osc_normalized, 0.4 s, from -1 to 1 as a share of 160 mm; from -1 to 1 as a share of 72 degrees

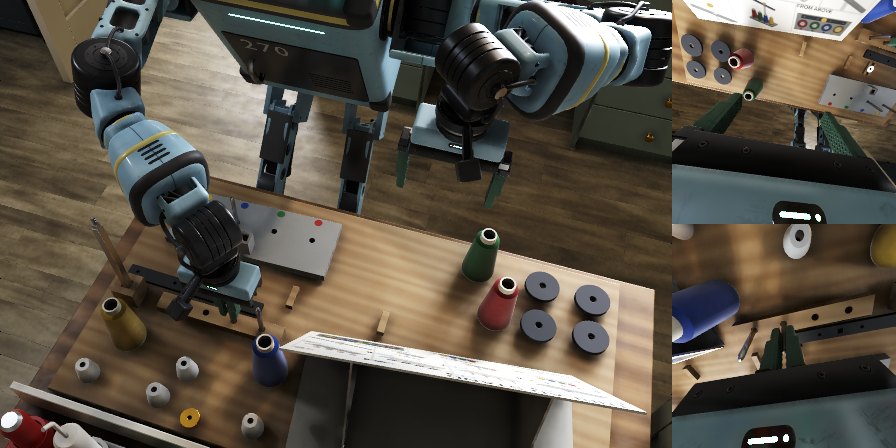R 584 58 73, 0 1 -100, -1 -100 -1, 7. L 430 342 304, 0 -2 -100, 2 -100 2, 110. Base. Camera 985 360 966, -56 -17 -81, -30 95 0

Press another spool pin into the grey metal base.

[-0.100, 0.000, 0.169, 0.000, 0.000, 0.000, 1.00, 0.000, 0.000, 0.000, 0.000, 0.000, 0.000, -1.00, 0.000, 0.000, 0.000]
